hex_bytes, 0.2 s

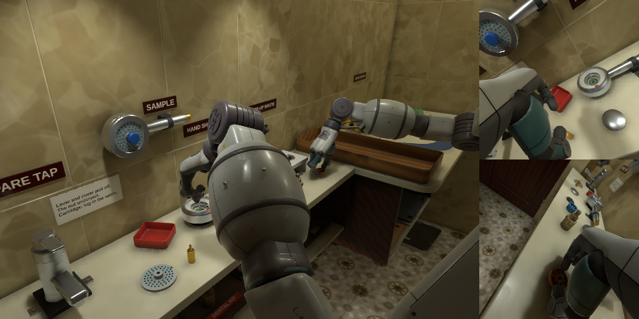R 300 535 1124, -7 99 8, -74 0 -68, 18, tips 25 31 133, 26 84 135, 9 55 82. L -92 395 650, 0 100 -1, 81 -1 -59, 19, tips 24 -30 133, 25 -86 136, 8 -54 93. Camera 1348, -1 39 92, 100 2 0

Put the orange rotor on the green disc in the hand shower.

80D876707800800800FA880180F8008017F48008007FF7EF800800800800800800D73800800800800800800800800800
